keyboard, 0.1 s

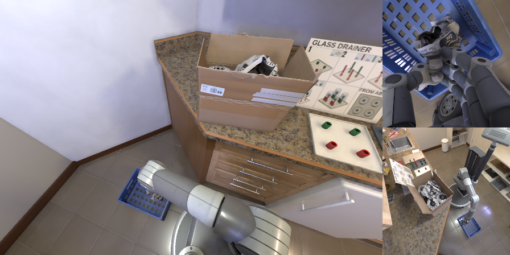R -266 1212 286, -4 100 3, 89 2 45, 2, tips 0 -31 173, 30 -3 176, 0 -5 174, -30 -5 175. Base. Camera 1462, 0 81 59, 100 0 0

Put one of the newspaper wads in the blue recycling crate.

> f2 x2
